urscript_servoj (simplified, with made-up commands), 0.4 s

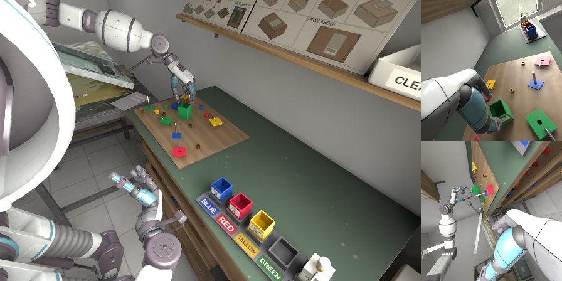R joints -6 44 -32 128 120 -39 37, 224 25 907, -29 82 50, 51 57 -64, 119, tips 21 -14 152, 30 130 154, 6 130 154. L joints 88 78 -87 108 103 -41 -39, 600 371 888, -1 -1 -100, -55 84 0, 36, tips 21 -19 153, 21 -97 155, 9 -54 93. Torso joints 494. Base. Camera 171 -463 1395, 45 63 -63, 83 -56 3
right: servoj([-0.1081, 0.7752, -0.5634, 2.2337, 2.1000, -0.6831, 0.6472])
right: rq_move(0)
right: set_thumb([0.021, -0.014, 0.152])
right: set_index([0.030, 0.130, 0.154])
right: set_middle([0.006, 0.130, 0.154])
left: servoj([1.5330, 1.3578, -1.5253, 1.8828, 1.7894, -0.7082, -0.6732])
left: rq_move(177)
left: set_thumb([0.021, -0.019, 0.153])
left: set_index([0.021, -0.097, 0.155])
left: set_middle([0.009, -0.054, 0.093])
set_torso([0.494])
set_base([0.000, 0.000, 0.0000])

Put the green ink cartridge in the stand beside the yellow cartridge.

right: set_middle([0.006, 0.130, 0.155])
left: servoj([1.5194, 1.3514, -1.5302, 1.8799, 1.7734, -0.6880, -0.6737])
left: set_thumb([0.021, -0.018, 0.153])
left: set_index([0.021, -0.098, 0.154])
left: set_middle([0.009, -0.054, 0.092])
set_base([0.000, 0.000, 0.0003])
